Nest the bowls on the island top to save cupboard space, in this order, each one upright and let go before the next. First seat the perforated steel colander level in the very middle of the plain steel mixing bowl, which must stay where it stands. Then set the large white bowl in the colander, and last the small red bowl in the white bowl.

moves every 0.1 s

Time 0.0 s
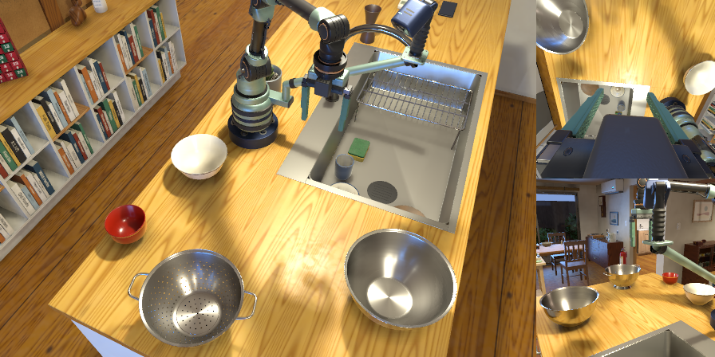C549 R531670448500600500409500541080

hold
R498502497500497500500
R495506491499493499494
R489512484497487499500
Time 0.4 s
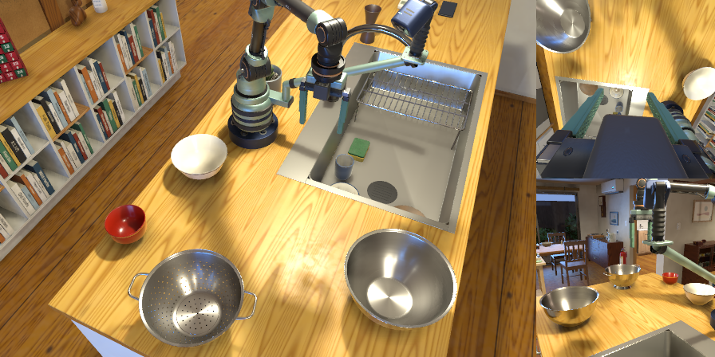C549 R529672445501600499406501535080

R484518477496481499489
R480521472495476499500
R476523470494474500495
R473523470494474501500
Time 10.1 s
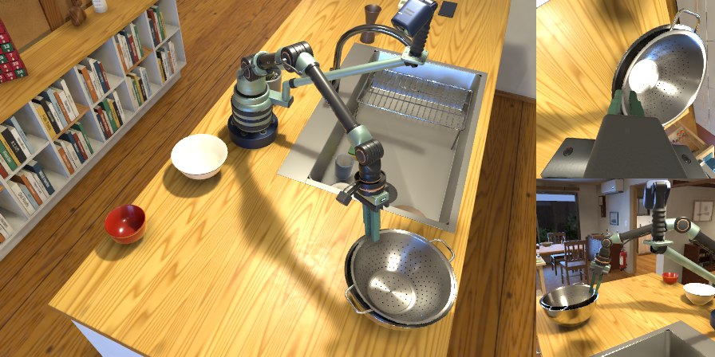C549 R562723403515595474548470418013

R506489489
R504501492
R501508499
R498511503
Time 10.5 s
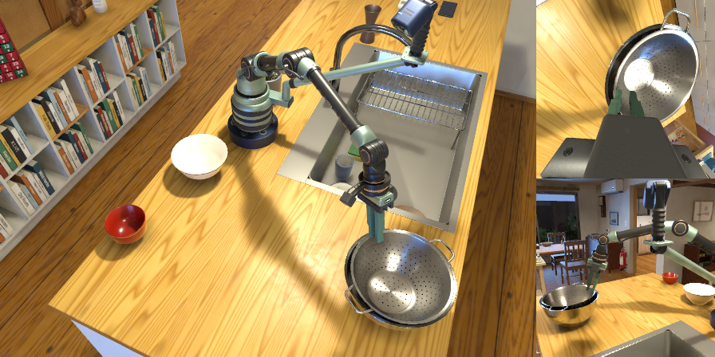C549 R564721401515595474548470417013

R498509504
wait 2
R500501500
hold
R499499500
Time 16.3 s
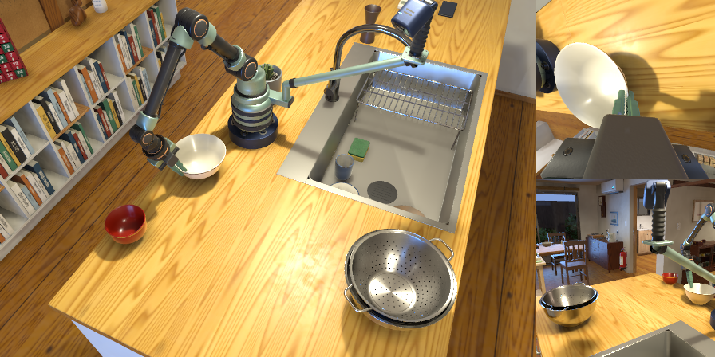C549 R434744477525592530440539430003

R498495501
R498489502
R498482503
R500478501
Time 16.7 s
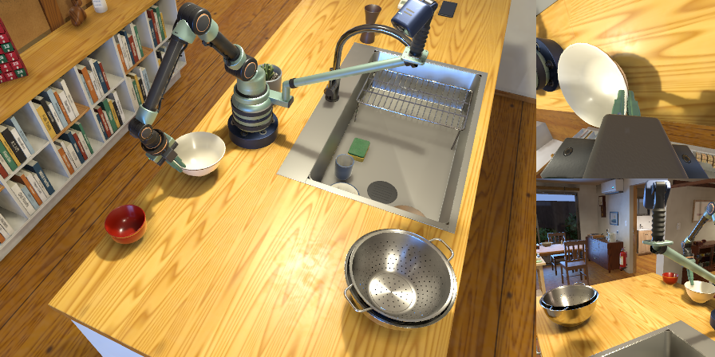C549 R433740478525592529440538430007

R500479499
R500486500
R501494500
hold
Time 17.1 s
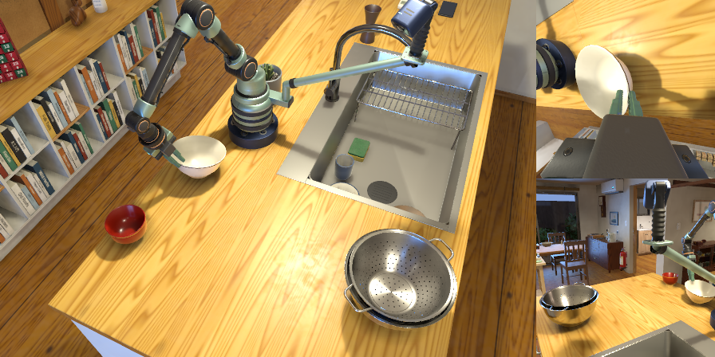C549 R433735477525592529440539430010

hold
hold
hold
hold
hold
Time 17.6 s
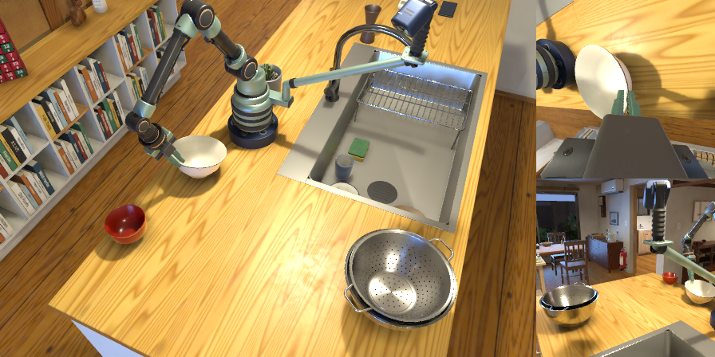C549 R433735477525592529440539430004

R497505499500501500515
R495510497500501500524
R494512496
R494512495501500499524
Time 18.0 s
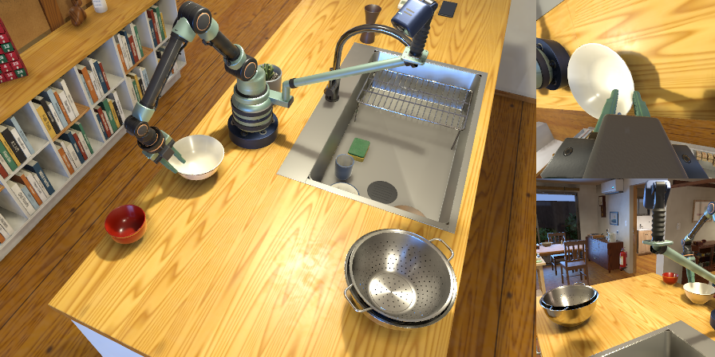C549 R431738476525592529439538430028

R494513495
R495512496500501500500
R497507497
hold
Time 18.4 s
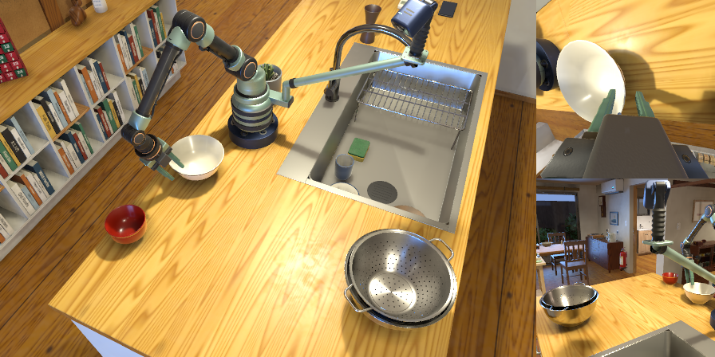C549 R429743475526592529439539431036

hold
R500500500
R500501501500500500492
R501504504
R503507507500501500500
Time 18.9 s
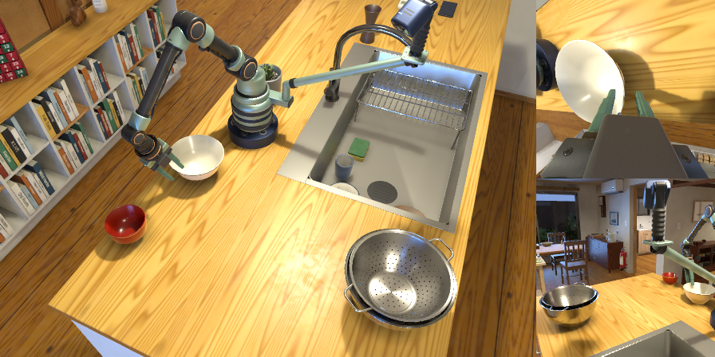C549 R429743475526592529439539431028

R502506506
hold
hold
R501500499500500500472
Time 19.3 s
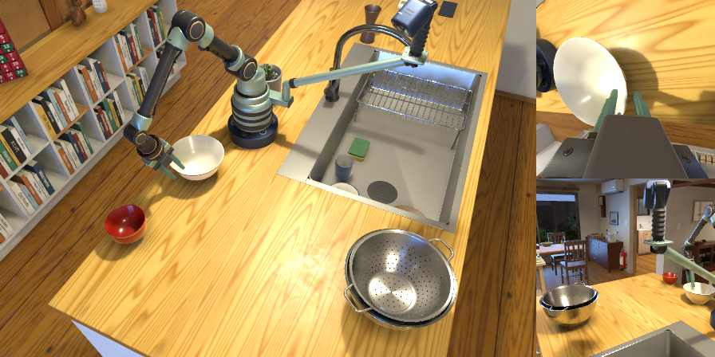C549 R430745477526592529438539431028

hold
hold
hold
R498499501
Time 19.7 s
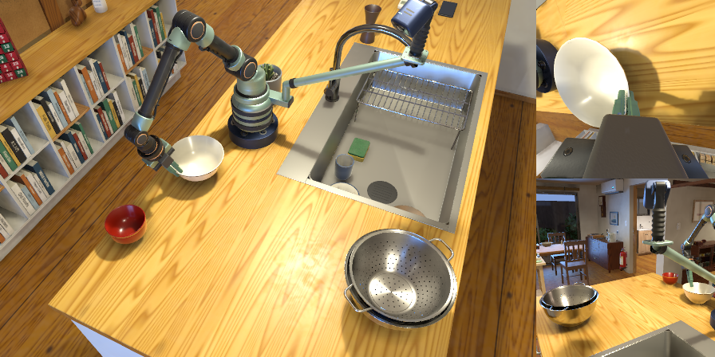C549 R431745476526592529438539431003

R498495502
R498489502
R501481500
R501478500
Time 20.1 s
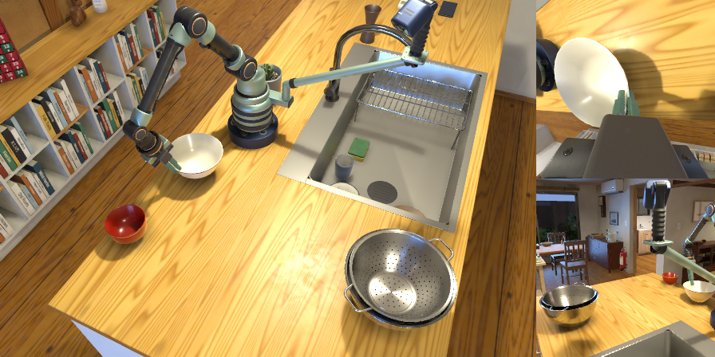C549 R430741477526593528438538431003

R500480499
R500485500
R501492500
hold
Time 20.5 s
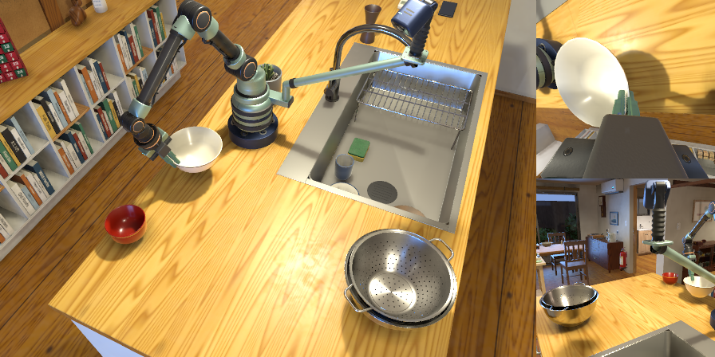C549 R430735477525593528438538431003

hold
hold
R501493492502503501500
R503487483502506504500
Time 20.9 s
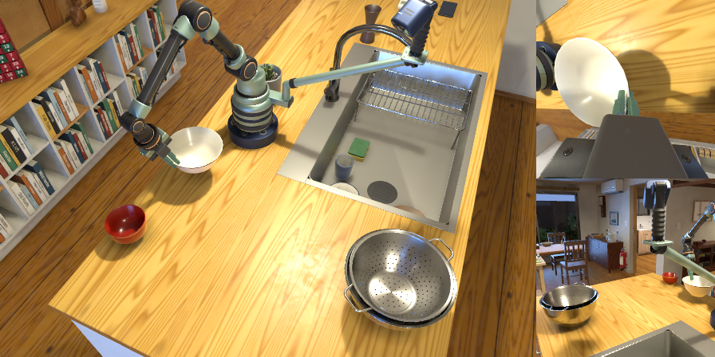C549 R430733474525593528435537433003

R507481473502509507500
R511478466501512509500
R514475461501514510500
R516474460500516510500
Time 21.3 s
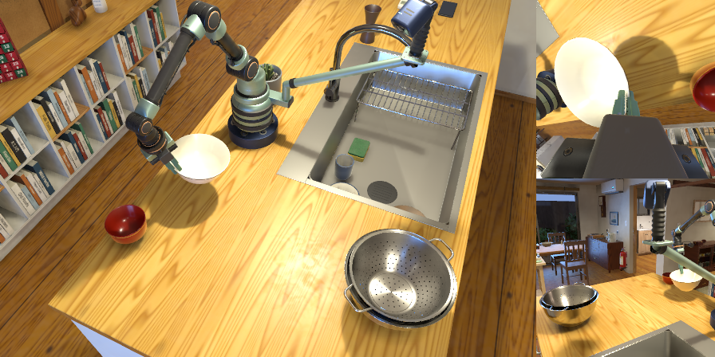C549 R435724459516595525420528447003

R518474459499516510500
R521475459498516509500
R524475459497517509500
R527476459496517508500
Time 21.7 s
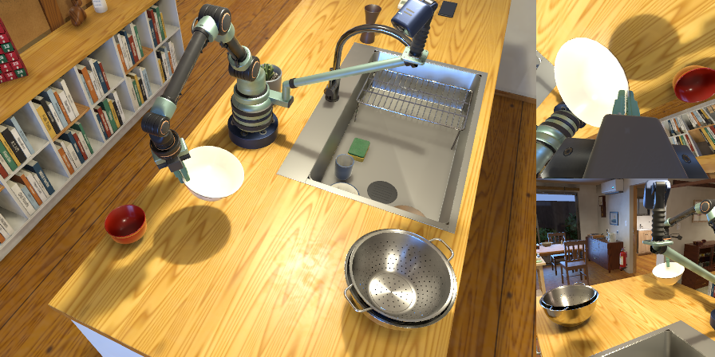C549 R445714442508598519406514468003

R530477460496517507500
R533479461496517506500
R536480462495517505500
R538481463494517504500
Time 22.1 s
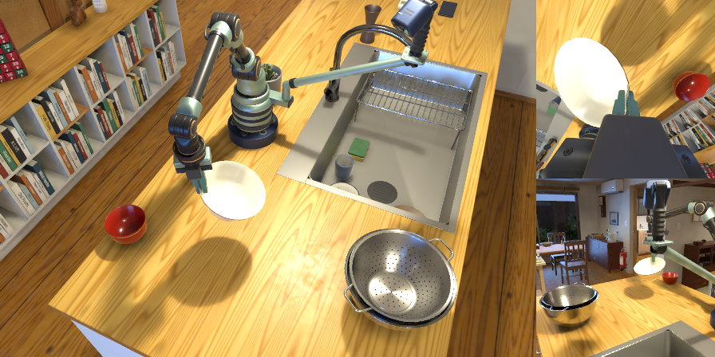C549 R460706425502599511400503492003

R540482464494518503500
R543483466493518502500
R545485469493517501500
R548487471493517500500
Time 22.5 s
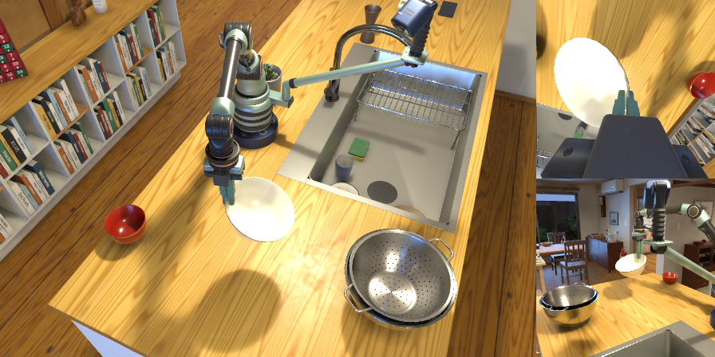C549 R478699411500600501402500518003

R551489473493517499500
R552491475493517498500
R554493477493517497500
R556495479494516496500
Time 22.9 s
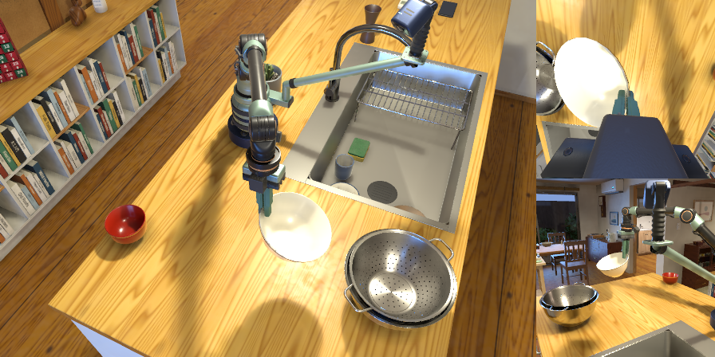C549 R499696401501600492409504542003

R558496482494516496500
R559498485494516495500
R559498488494515494500
R560498491494515493500
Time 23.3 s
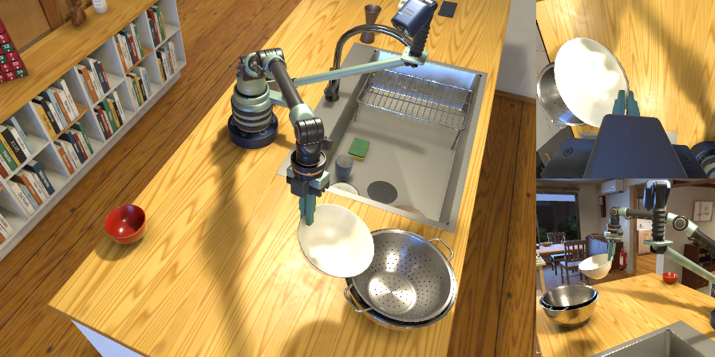C549 R523696395504599484421513561003

R561499493494515492500
R561502495495514492500
R559508498496513492500
R557514501497513491500
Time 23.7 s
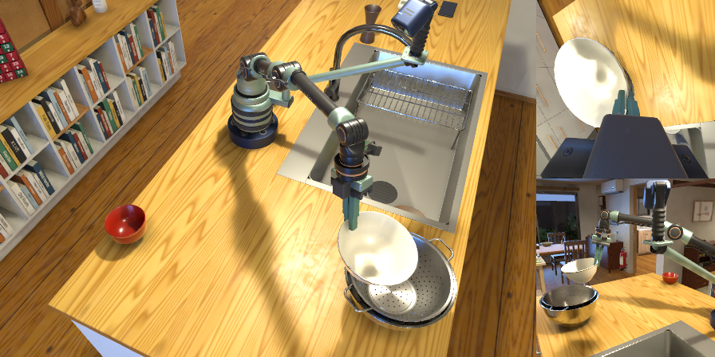C549 R547699393510597477438524574003

R551522502497511492500
R545530502498509492500
R536536503499508494500
R527537503499506495500
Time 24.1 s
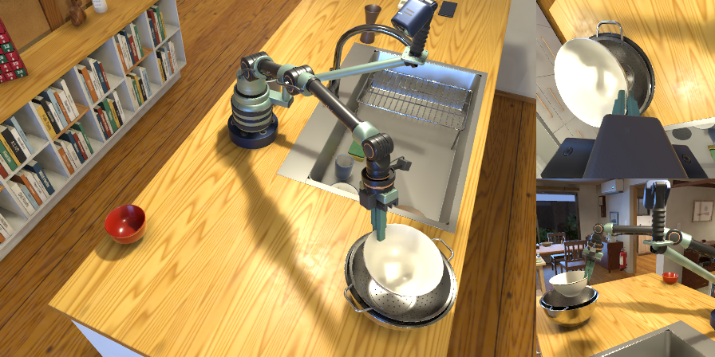C549 R564712394514595474451530582003

R518531502499503496500
R511521500499501497500
R505510499
hold
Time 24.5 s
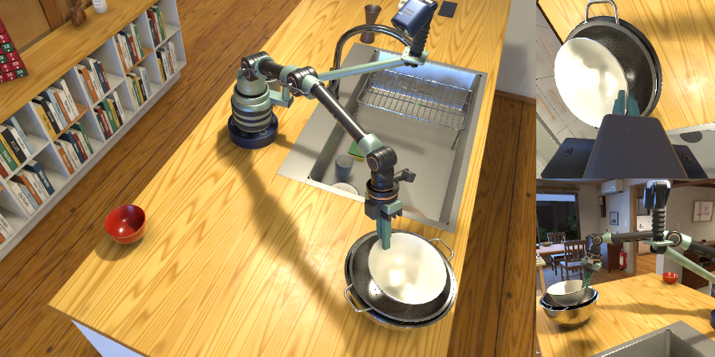C549 R568721394516595473453531583003

hold
R500497499499500499500
R500498499
R500498499498500499500
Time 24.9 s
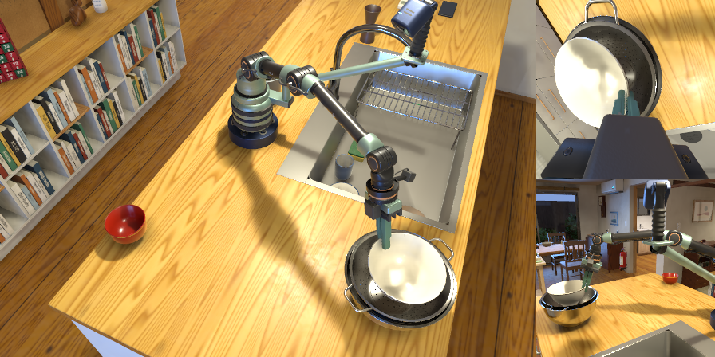C549 R568721395516595473453532582003

hold
hold
R501505499
R501513499499500499500
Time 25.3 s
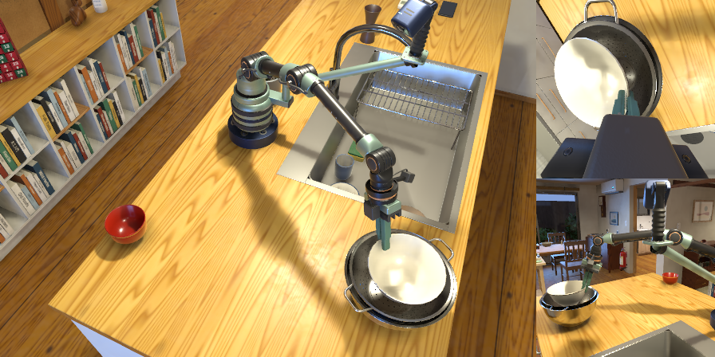C549 R568722394516595472453533582003

R500521499
R500522499
R500521500499500499500
R501516500
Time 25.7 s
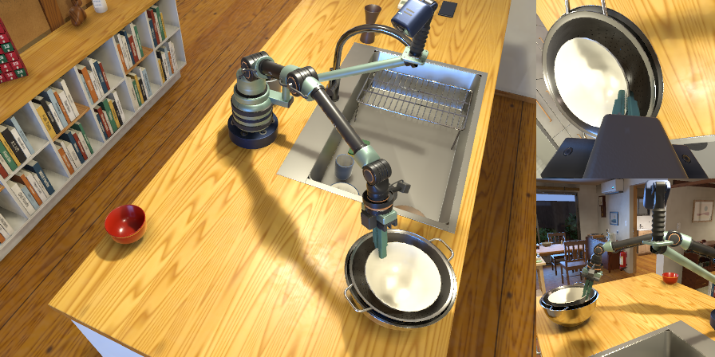C549 R568732395517594471453533582003

R501512499
R500509499500500500510
R500504499
hold
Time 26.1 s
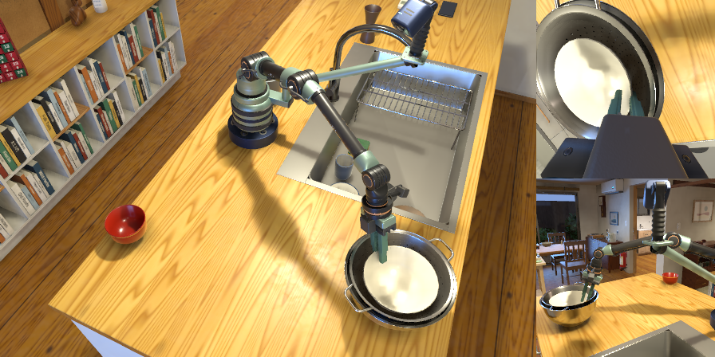C549 R568735394516594472453533582013

hold
hold
hold
R498491503
R495480506
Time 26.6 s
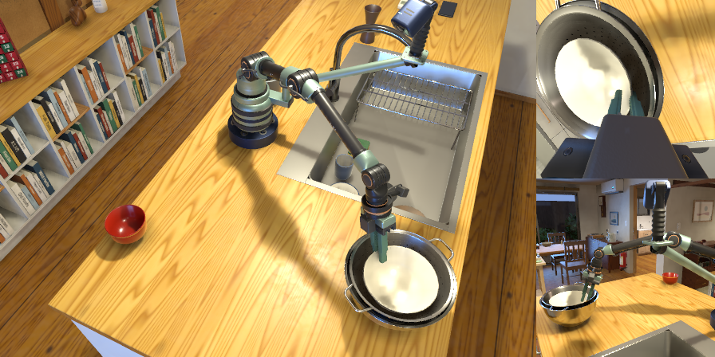C549 R567734395517594471453533582013

R490470507
R483467506499499501500
R469474500498497502500
R456484493497496503503
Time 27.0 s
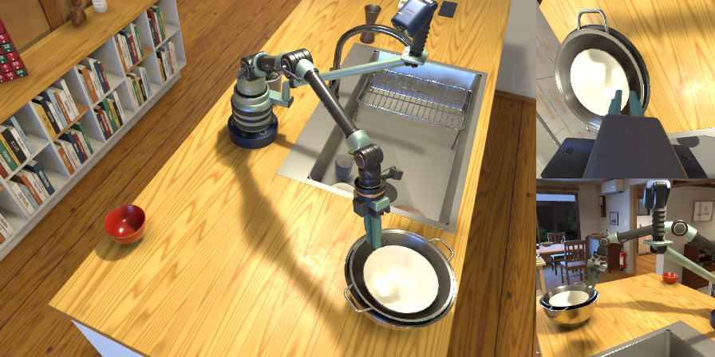C549 R560721397516594470452534580013

R448493489497495504500
R445497489496495505504
R444501490496494505500
R442503490496494506500
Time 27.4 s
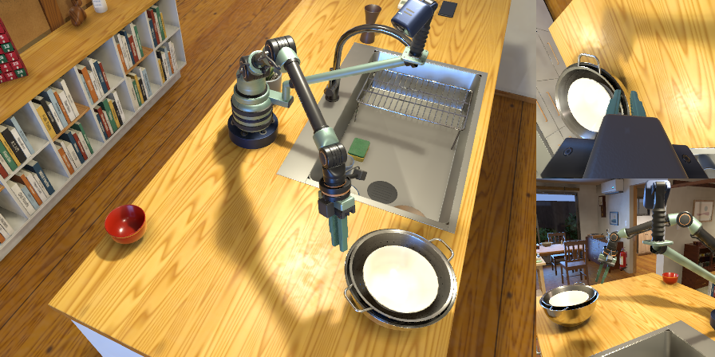C549 R538720393513593465443535574017

R440504492497495506500
R440504494497495506503
R440504497497494506500
R440504499497494507500
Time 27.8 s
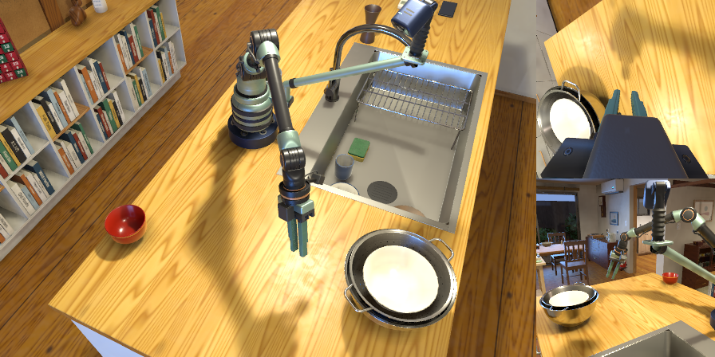C549 R513721391507592462434533568020

R440504502497495507500
R439504504497495507503
R440504507498494508500
R440504510498494508500
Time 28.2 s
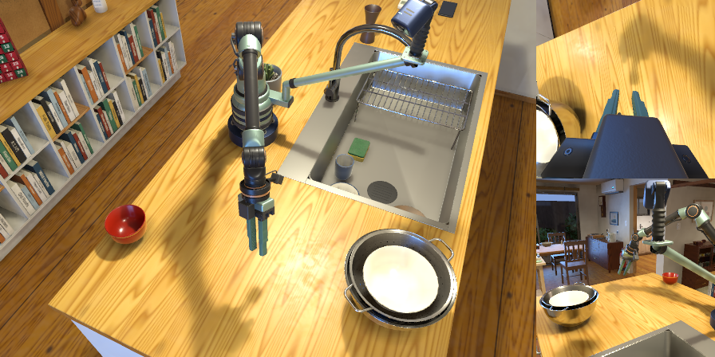C549 R489723393501591459426529561023

R441504512498495508500
R441504514498495508504
R441505518499495509500
R442505520499494509500
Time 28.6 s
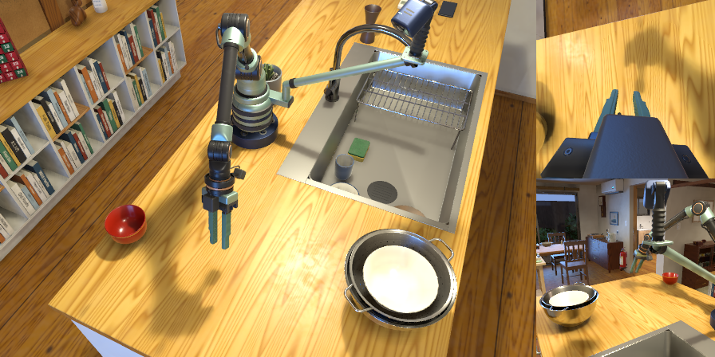C549 R466725400494590456418521554027

R443505522500494509500
R444504525500495509503
R445505528501495510500
R446506530501495510500
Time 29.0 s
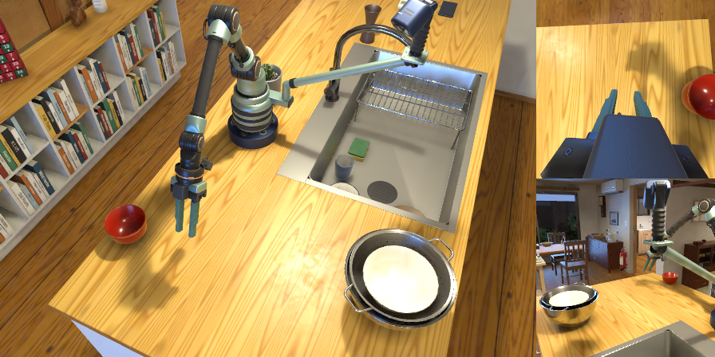C549 R444727410485588455412509547030

R448507532502495510500
R450507534502495510503
R453509534503495510500
R457510533503495509500
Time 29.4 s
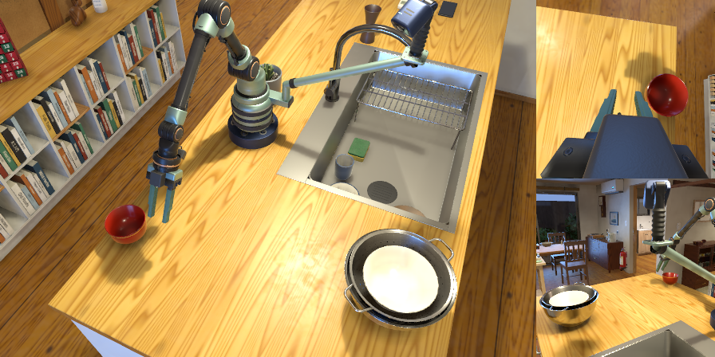C549 R424730424476587456408495540033

R467512525502497507500
R479511515501498504500
R489507507501499502500
R495502503
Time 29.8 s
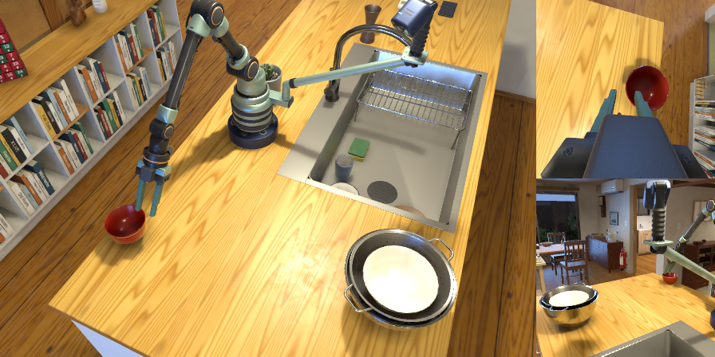C549 R415734431472586457408488536033

hold
hold
R497508497
R494516493500500500497
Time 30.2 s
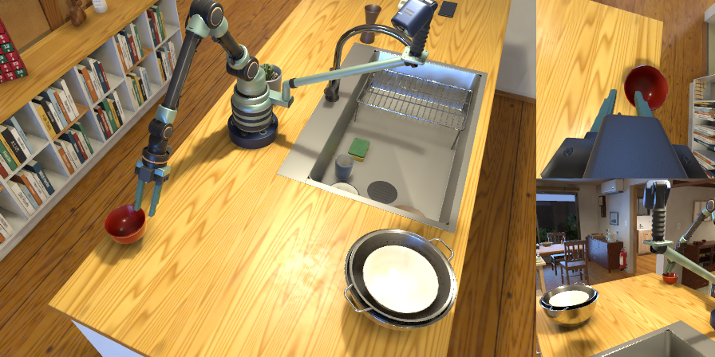C549 R414735431472586457408487536033

R492523490
R491526488500500500496
R492523489
R494516492
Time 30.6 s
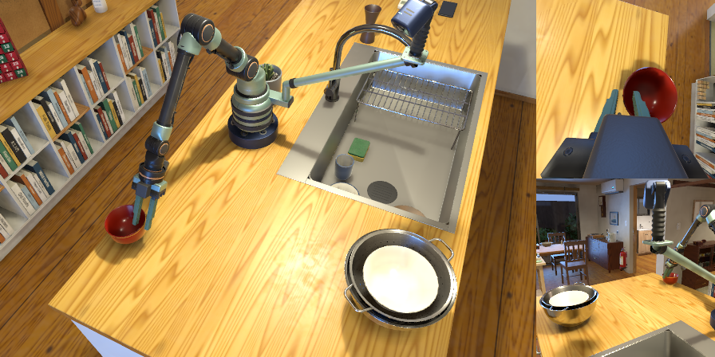C549 R411745426472586458408487536026

R497508496
hold
hold
R500500500500500500474
hold
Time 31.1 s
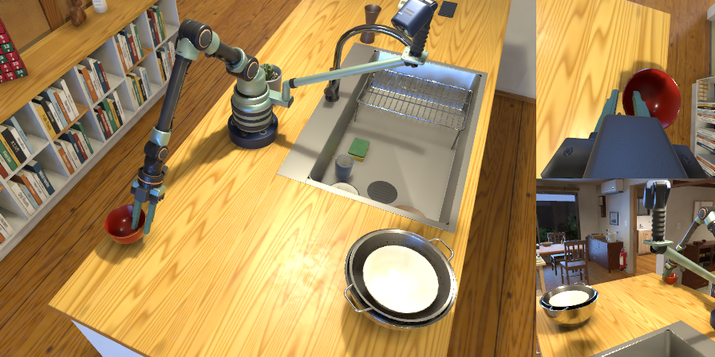C549 R410747425472586458408487536026

hold
hold
R500498500
R500493500
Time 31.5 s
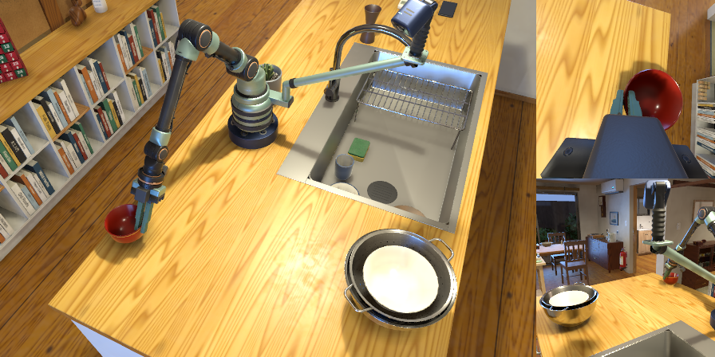C549 R410747425472586458408487536008

R500488500
R500483500
R500479500
R500482500
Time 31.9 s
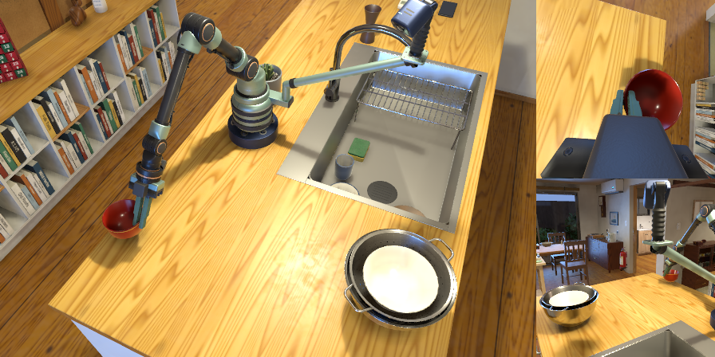C549 R410741425472586458408487536008

R499487500
R499493500
hold
hold
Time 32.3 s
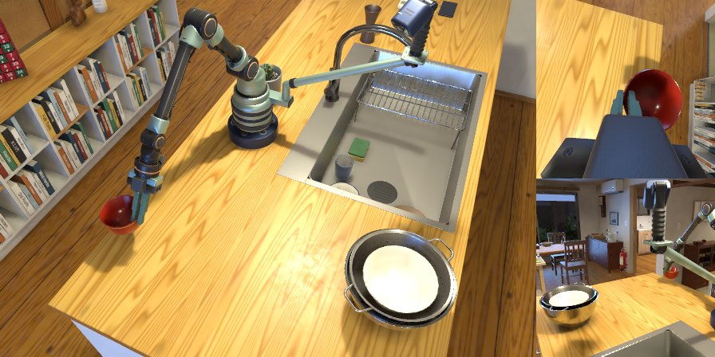C549 R410737425472586458408487536008

R506495493500498500500
R514490484500496500500
R524483475500493500500
R533480469500491500500
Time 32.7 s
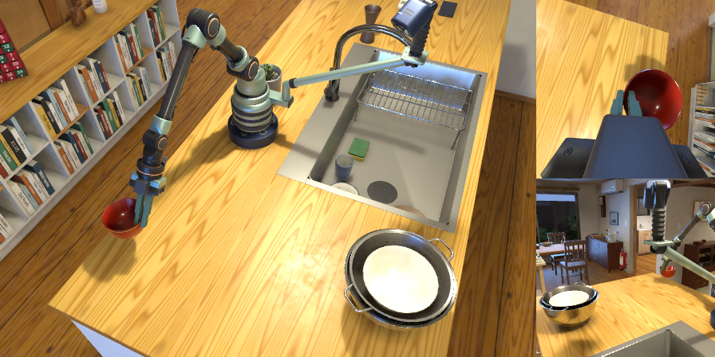C549 R415734419474586457406487531008

R538477465499490500500
R542477464499489500500
R545477465499489500500
R547479467500489500500
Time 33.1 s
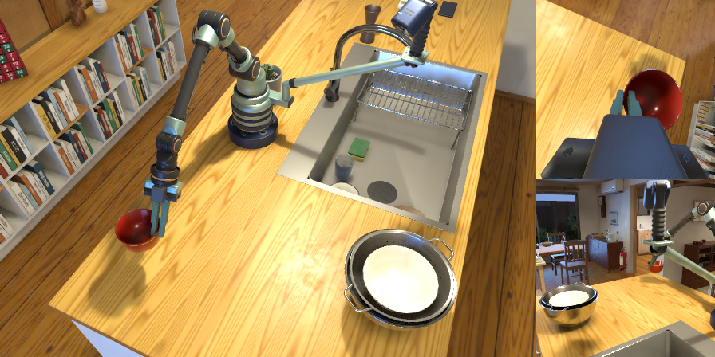C549 R432724404481586453402487517008

R549480469500490500500
R551480471499490500500
R552480473499490500500
R552482475499489500500
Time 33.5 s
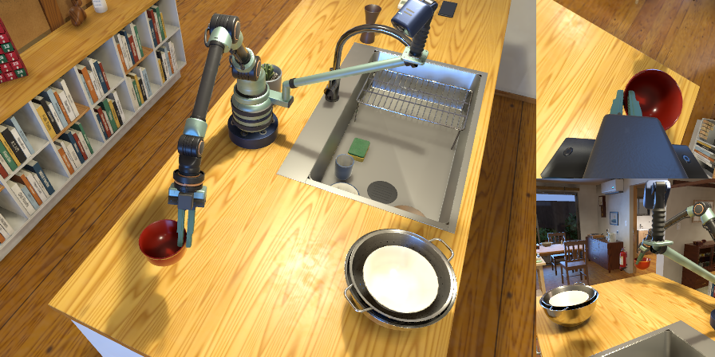C549 R452716392488586450401488502008

R554484477500489500500
R555485479500490500500
R556485481499490500500
R557486483499490500500
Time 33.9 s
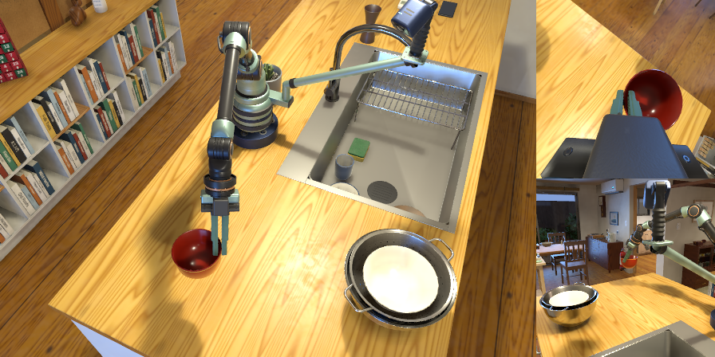C549 R474709383496586449402488487008

R557488486499490500500
R558490488500490500500
R559491490500490500500
R559492492499490500500
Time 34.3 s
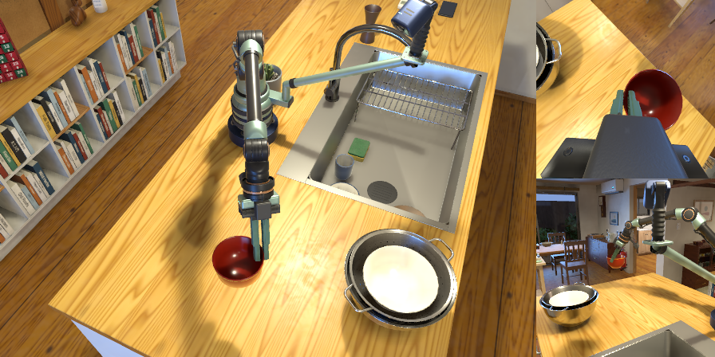C549 R498705377504586449405488472008

R560494495499490500500
R561495497500490500500
R561497500500490500500
R561499502499490500500
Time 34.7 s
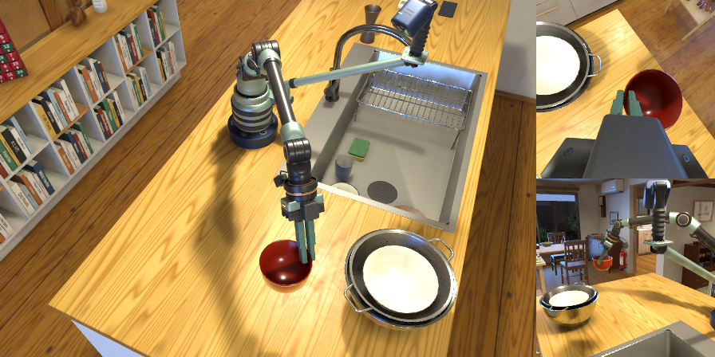C549 R523702375512586450410488458008

R560500504499491499500
R560500506500491499500
R559499509500491500500
R559500511499490500500
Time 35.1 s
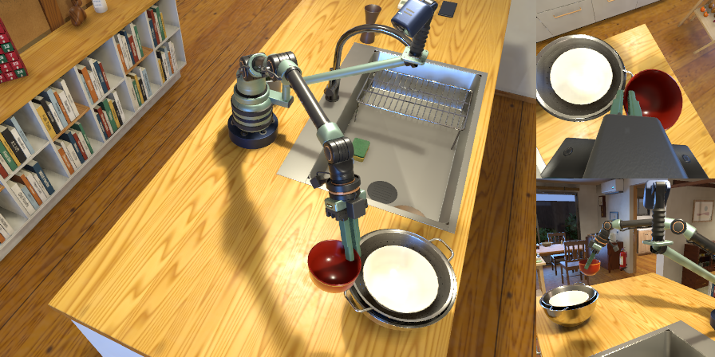C549 R547702377519586452416488447008

R558504513499490500500
R557509514500491500500
R554516515500492499500
R548523515499493499500
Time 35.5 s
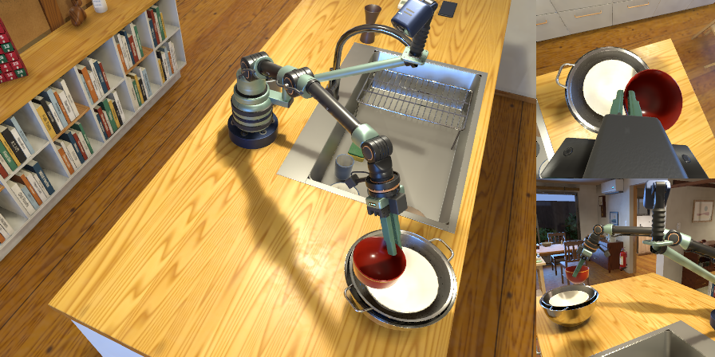C549 R571706382525585454424488436008

R540530514499493499500
R531534512500495500500
R520531508500497500500
R512523505500498500500
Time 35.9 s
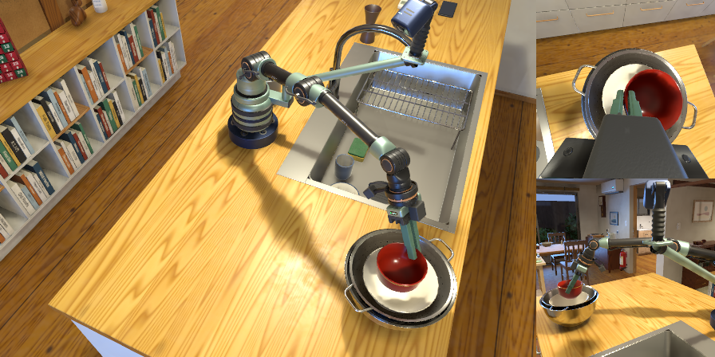C549 R584719386529585456429488431008

R505512502
hold
hold
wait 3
R499500499
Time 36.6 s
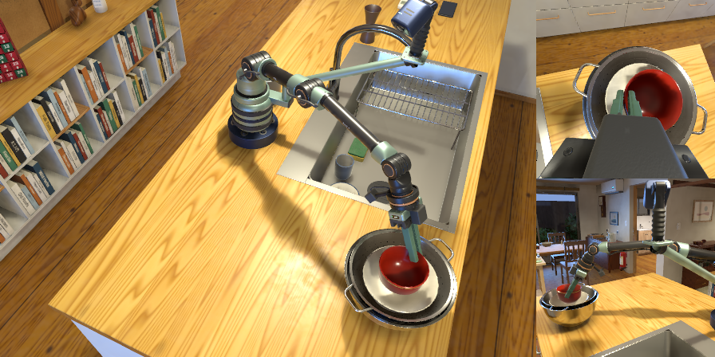C549 R586722387529585456429488430008

hold
hold
hold
R499506500500499501500
R499514500
